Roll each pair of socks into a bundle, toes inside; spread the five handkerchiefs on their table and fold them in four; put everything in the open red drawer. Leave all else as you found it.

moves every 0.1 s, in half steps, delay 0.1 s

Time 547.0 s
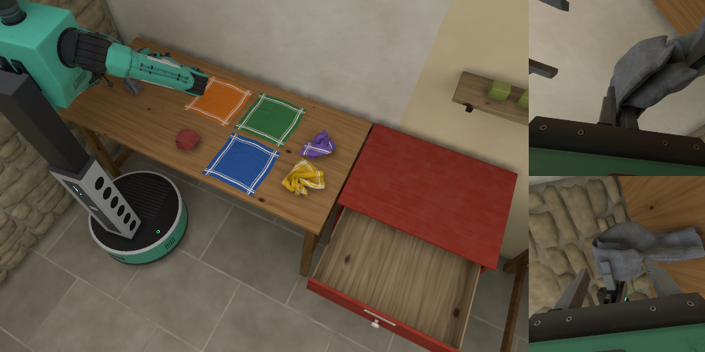C559 R324844638428541556528591469078e418790538 L303849647564506577434557550004e231822523

R488478504490498489500e511458544
R486480503489498488500e495500512
R486478507488500486500
R483478511486500482500
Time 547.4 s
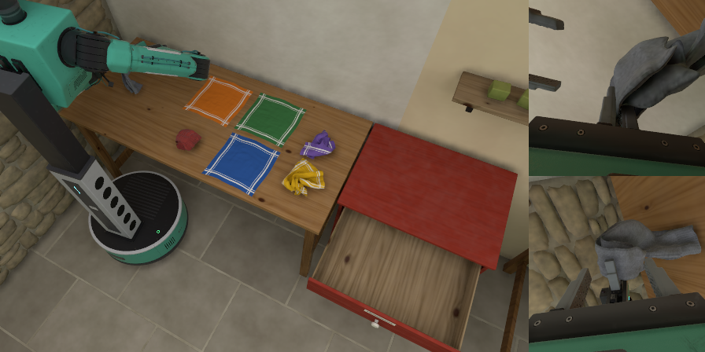C559 R322839640432552552537585463075e422780548 L303849647564506577434557550004e231822522

R479478515483498480497
R476480519482498478500
R475484517481498476500
R476488515481498476500
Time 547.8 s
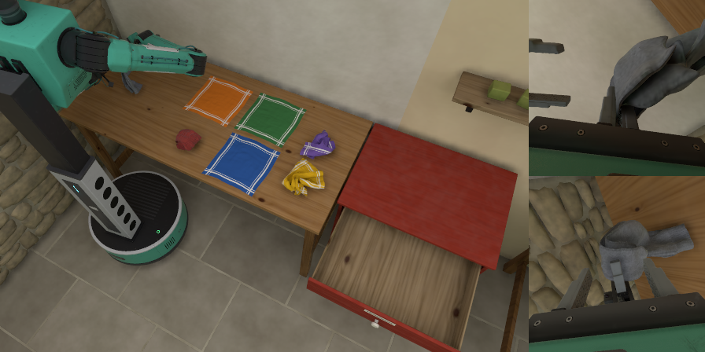C559 R318835643441568544549573453072e418780555 L303849647564506577434557550004e231822522

R476494515481498476496
R478500514478498475500
R478502514478498475500
R476504515480498474500
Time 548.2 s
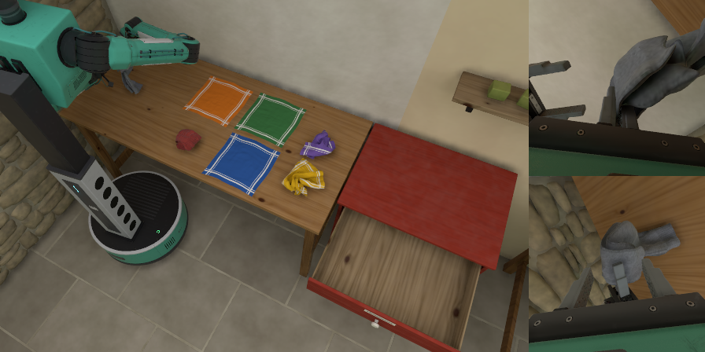C559 R313834647454583531562555444068e410776569 L303849647564506577434557550004e231822522

R475508513480498474497
R477508512478498475500
R477510512478498475500
R477514512480498474500
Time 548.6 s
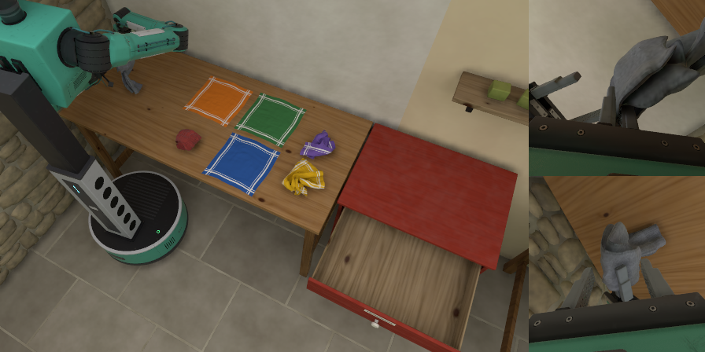C559 R308837650471594516571532438065e398771583 L303849647564506577434557550004e231822522

R477518512480498474500
R484512508486498482500
R494504501
hold
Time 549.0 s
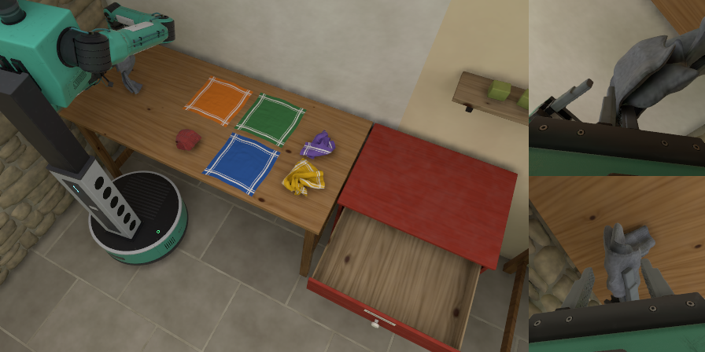C559 R304840653486599504575513436065e383768592 L302849647564506577435557550004e231822522

hold
hold
hold
hold
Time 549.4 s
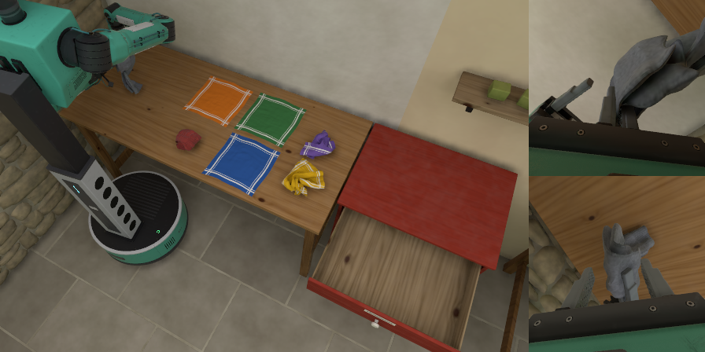C559 R304840653486599504575514436065e383768593 L303849647564506577434557550004e231822522

hold
hold
hold
R498514496
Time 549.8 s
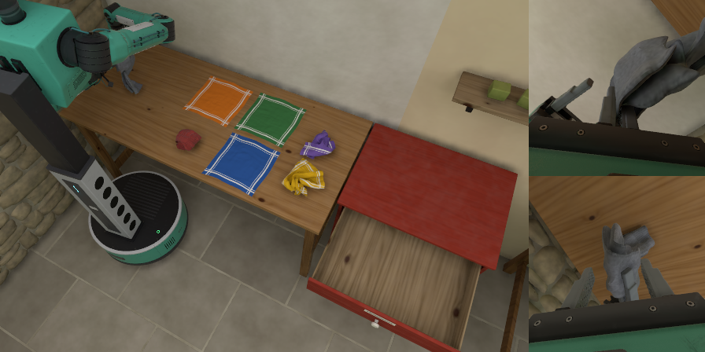C559 R304840653486599504576514436065e383768592 L302849647564506577435557550004e231822522

R495530498
R495536498
R495536498
R495536498
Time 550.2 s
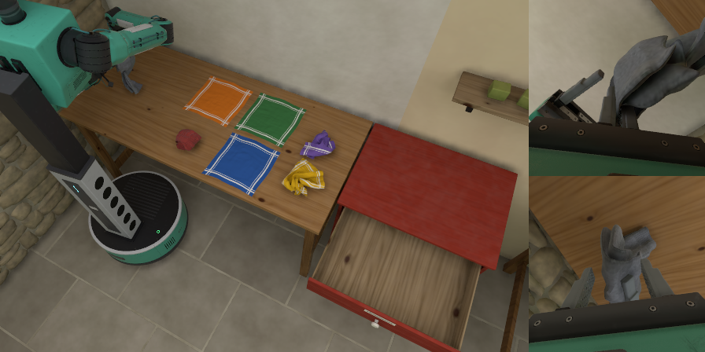C559 R303846653485599504575514436065e381770592 L302849647564506577434557550004e231822522

R495536498
R495536498
R494534496
R496520497
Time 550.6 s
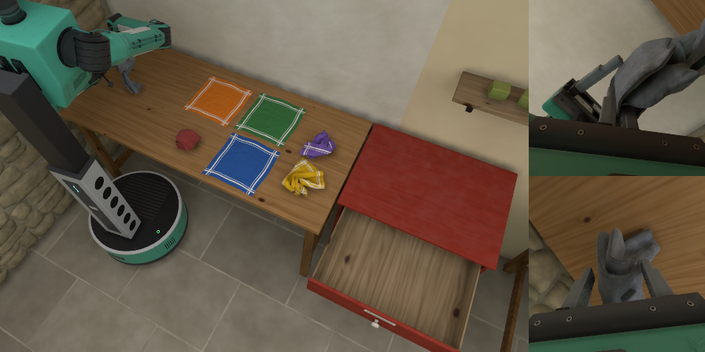C559 R302855653486599504576514436065e378774591 L302849647564506577434557550004e231822522

hold
hold
R501496497500500500496
hold
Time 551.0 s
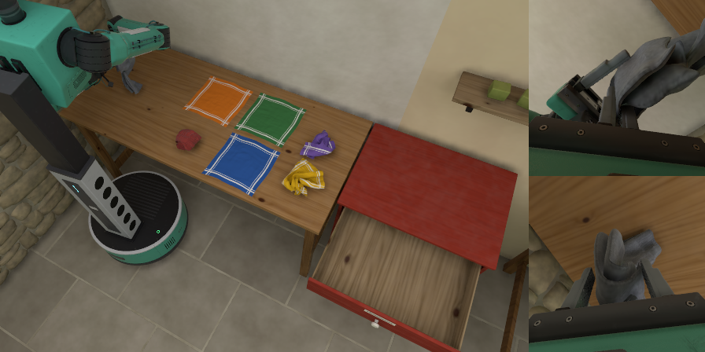C559 R302857653485599504576514436064e376775591 L302849647564506577435557550004e231822522

R499498498500500500496
hold
R501498497500500500496
R501498497
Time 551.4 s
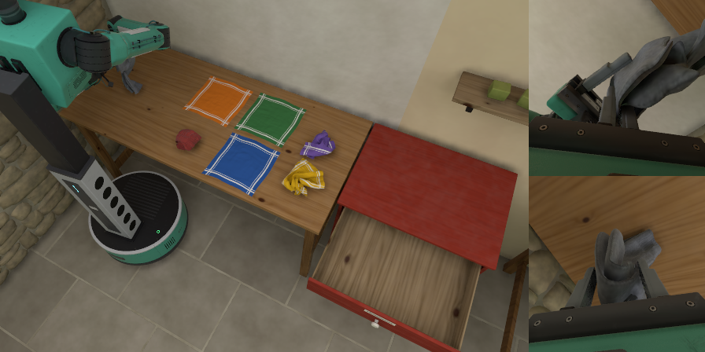C559 R302857653485599504575514436057e376775591 L302849647564506577435557550004e231822522

R501498497500500500496
hold
R499498498500500500496
hold
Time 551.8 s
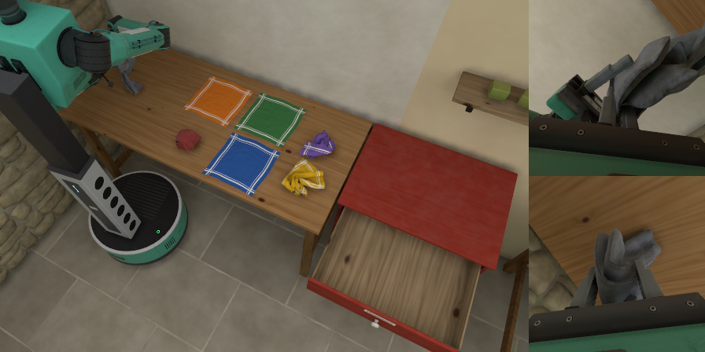C559 R302857653485599504575513436045e376775591 L302849647564506577435557550004e231822522

R499498498502500499496
hold
R501498497500500500497
hold
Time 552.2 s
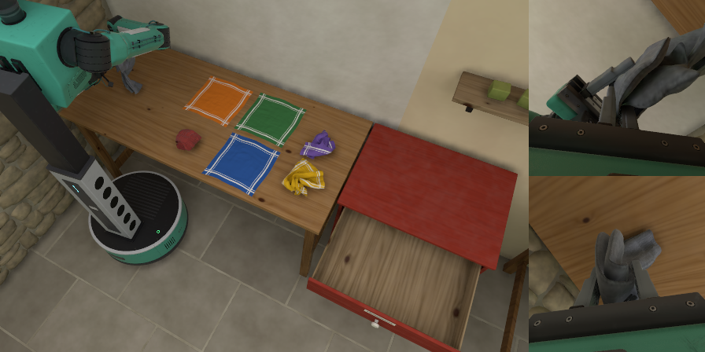C559 R302857653486599504576514436038e376775591 L302849647564506577435557550004e231822522

R501498497500500500496
hold
R499498498500500500496
hold
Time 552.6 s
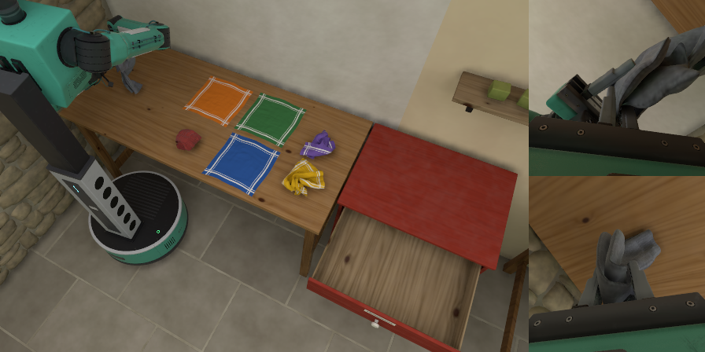C559 R302857653486599504576513436030e376775591 L302849647564506577434557550004e231822522

R499498498500500500496
hold
R499498498501500502497
hold
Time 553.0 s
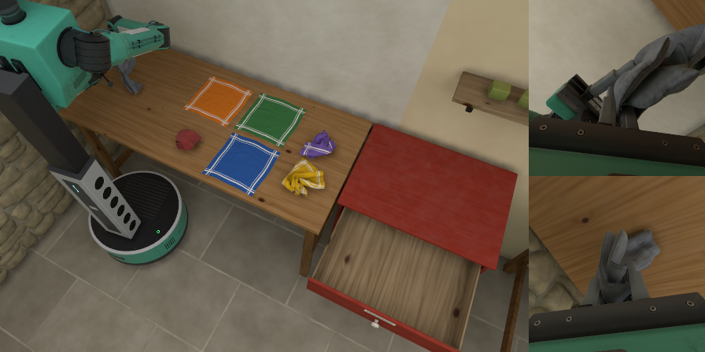C559 R302857653486599504576513436026e376775591 L302849647564506577434556550004e231822522

R499498498500500500496
hold
R497498499502500499496
hold
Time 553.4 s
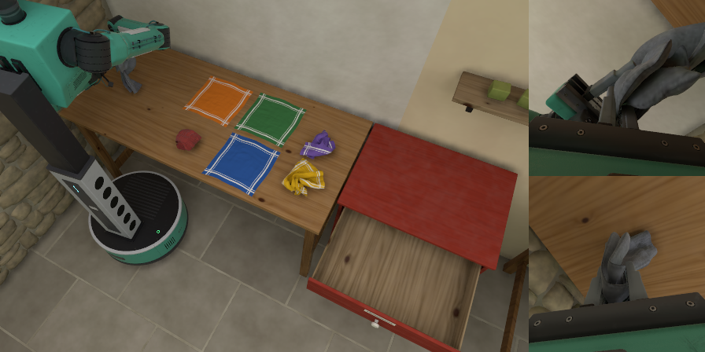C559 R302857653486599504575513436023e376775591 L302849647563506577434556550004e231822522

R496496497501500502496
hold
hold
hold
R497498499500500500496
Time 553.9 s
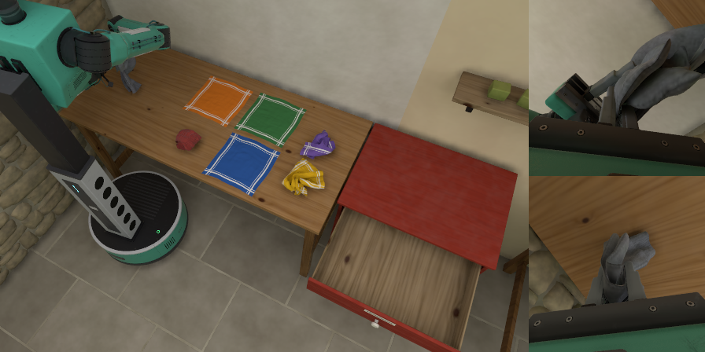C559 R302857653485599504575514436022e377775591 L302849647563506577434556550004e231822522

hold
hold
R496498497502500499496
R496498497502500499496
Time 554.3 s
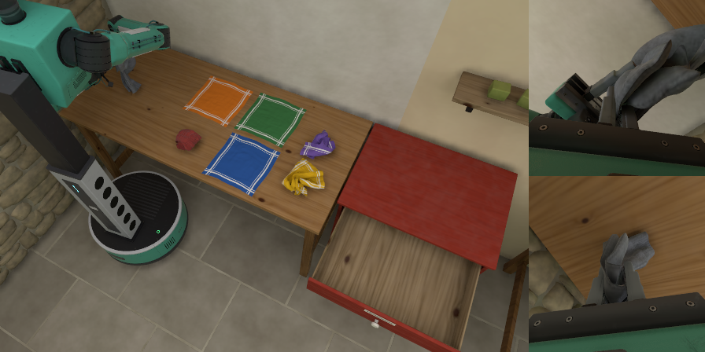C559 R302857653486599504575513436020e377775591 L302849647563506577434556550004e231822522

R496498497501498502505
L503498496500502500510
R495498498501500502505 L504498495505502504505
R496498497500500500505 L503498496507502510494
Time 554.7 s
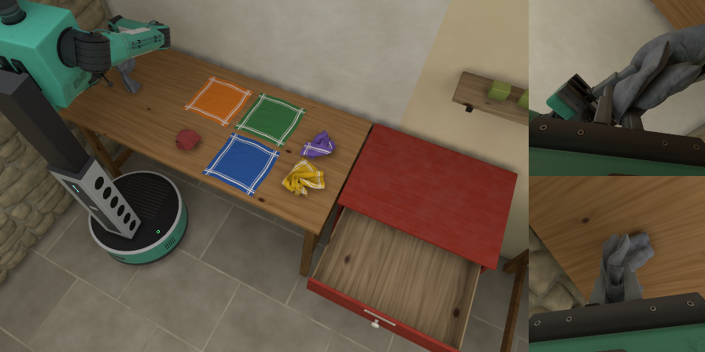C559 R302857653485599504576514436014e377775591 L302849647563506577434555550014e231822522

L504498498511502512500
R495498498502500499505 L505498497512502514508
L504498494512502514500
R496498497501500502505 L502498490514504513505
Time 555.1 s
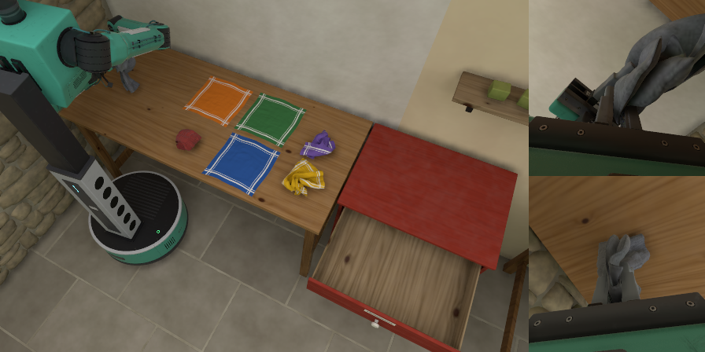C559 R302857653486599504576513436011e377775591 L302849647563506577429544555014e232822521

R498496496 L497502490514502515500
R499496498500500500505 L495502489514502518500
L494502488514502518500
L494502488513502516500
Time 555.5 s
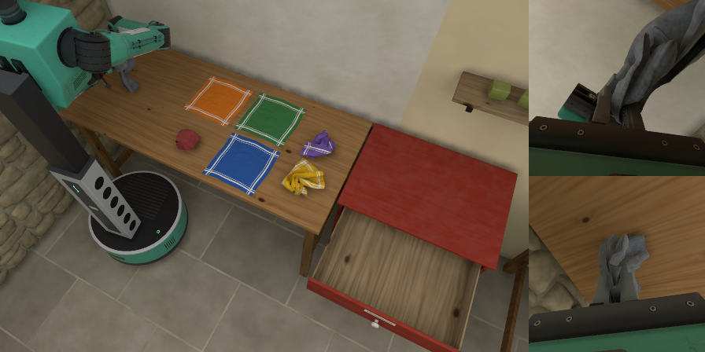C559 R302857653486599504576514436008e377775591 L301849645564506577425529560015e234821519

L495502491510502511500
R501498497500502500505
R501498497 L499498498
R501498497500500500500
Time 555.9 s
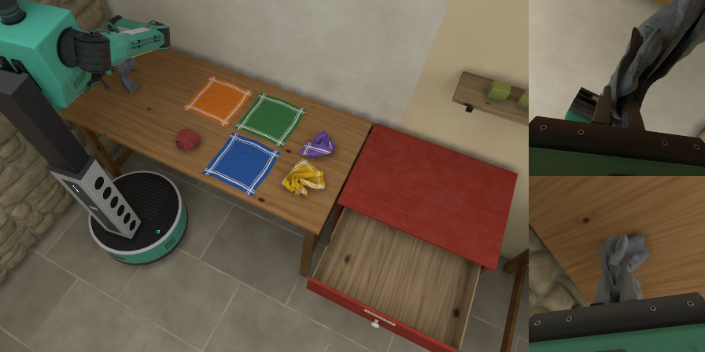C559 R302857653486599504575514436007e376775591 L300850644564506577424521562015e235820518

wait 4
R501498497 L501498497
hold
R501498497
hold
hold
L500504496505500506503e501500502
L499512494511500512505e502500504
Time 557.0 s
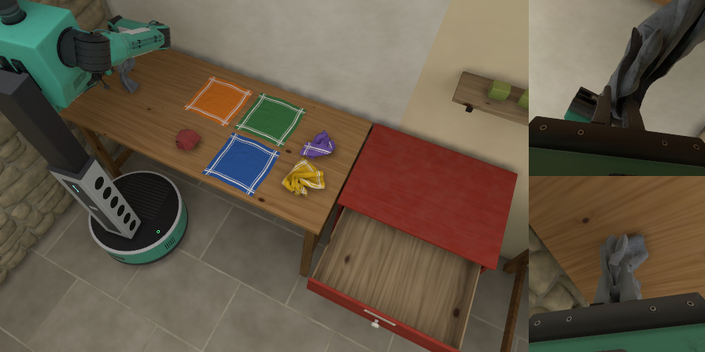C559 R302857653486599504576514436007e377775591 L300850644564506577424521562015e235821518

L499516494512500514500e504502503
L498516496511500512500e505502504
L498514496505500511500e495502507
L497516495503500510500e488502508
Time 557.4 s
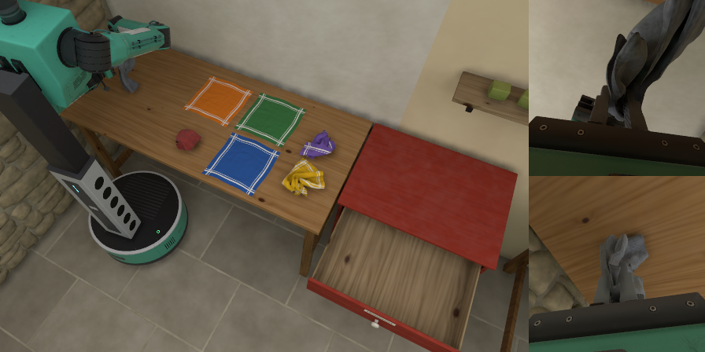C559 R302857653486599504576514436007e377775591 L300852643564506577423510563020e236821518

L496520493502500508500
L496520493499502507500
L497520495499502507500
L497520495501500506500
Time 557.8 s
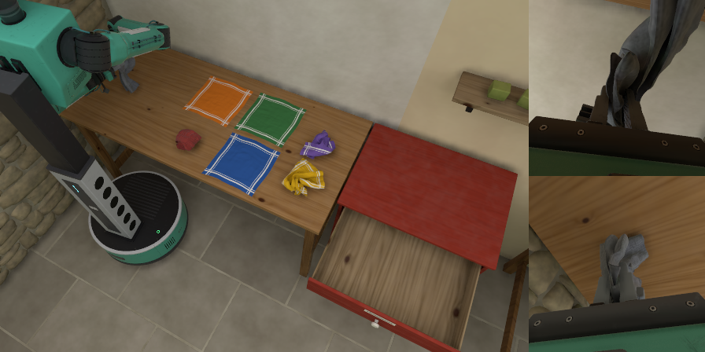C559 R302857653486599504576514436007e377775591 L300857642564509576423503564020e234821518

L498512496500500504500
hold
hold
hold
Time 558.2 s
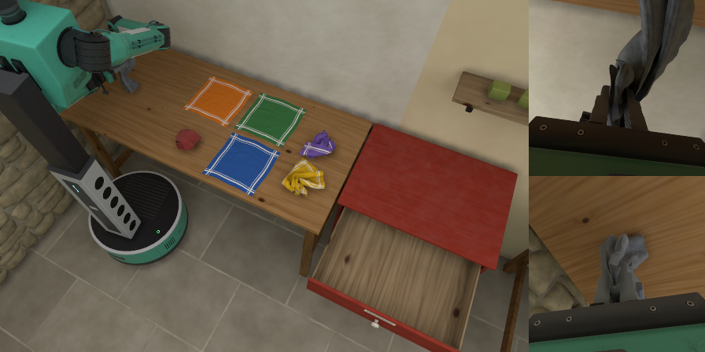C559 R302857653486599504576514436007e377775591 L299860642564511576423501564020e234821518

L501502497500500500496
L501504497500500500491
L499502498
hold
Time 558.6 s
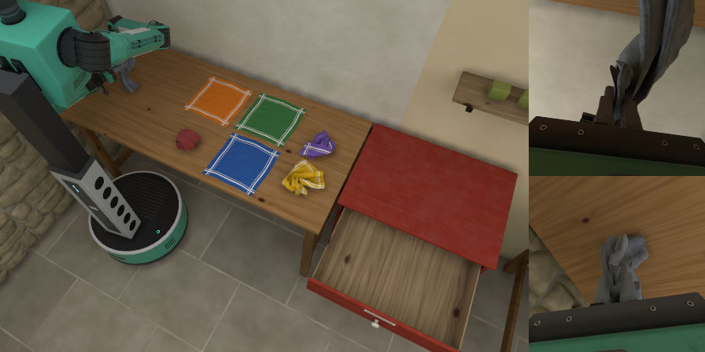C559 R302857653486599504576514436007e377775591 L299861642564511576423501564011e234821518

hold
L501498497500500500497
hold
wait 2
L499500498503500501494
